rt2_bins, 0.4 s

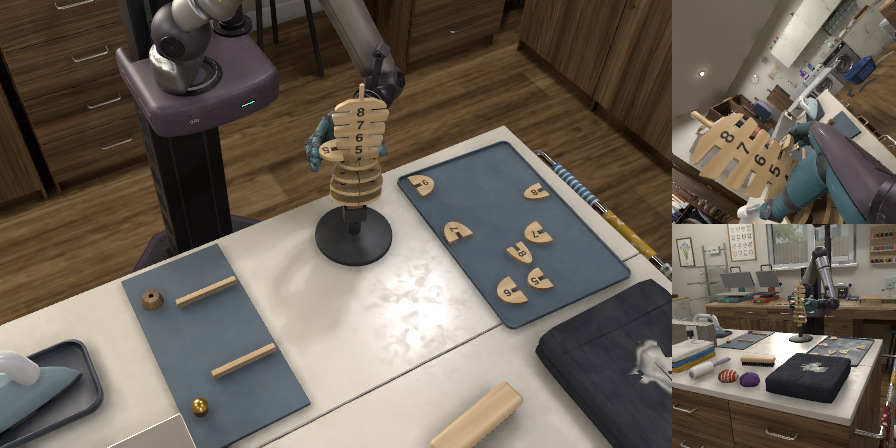R 495 133 1101, 95 -32 1, -32 -95 5, 96, tips 15 -9 123, 21 108 122, 4 105 124, -12 108 122, -28 105 101. Base. Camera 1261 -346 1950, -57 34 -75, 50 87 1

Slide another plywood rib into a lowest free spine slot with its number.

0 130 128 128 130 130 128 75 129 151 132 128 117 131 128 123 128 128 126 128 128 127 129 128 128 128
